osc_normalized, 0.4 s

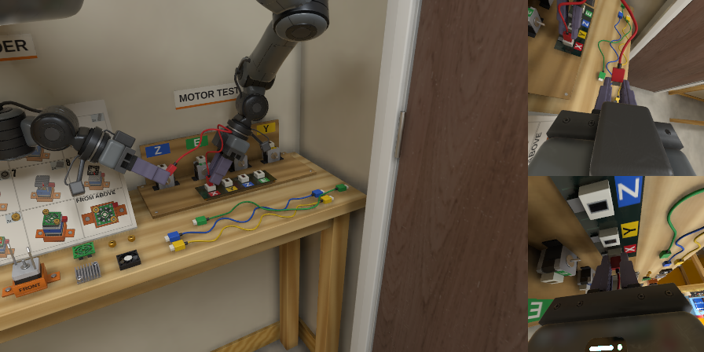R 421 -172 48, -34 45 -83, -79 -61 0, 19. L 229 -123 142, 36 -72 -60, -76 -60 26, 19. Base. Camera -428 -457 479, 88 16 -44, 16 -99 -2

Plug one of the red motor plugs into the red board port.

[0.018, -0.019, 0.036, 0.000, 0.000, 0.000, 0.28, 0.000, 0.000, 0.000, 0.000, 0.000, 0.000, 1.00, 0.000, 0.000, 0.000]
